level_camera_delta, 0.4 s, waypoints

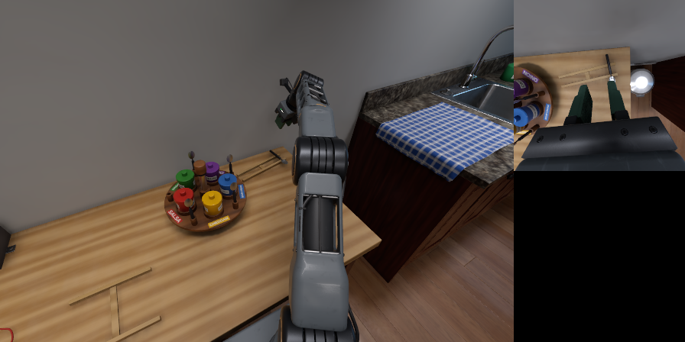R 98 440 771, -29 87 41, 83 1 56, 28. Base. Camera 660, 0 66 75, 100 0 0

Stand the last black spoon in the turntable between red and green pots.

R519577520501497500500 B500500500
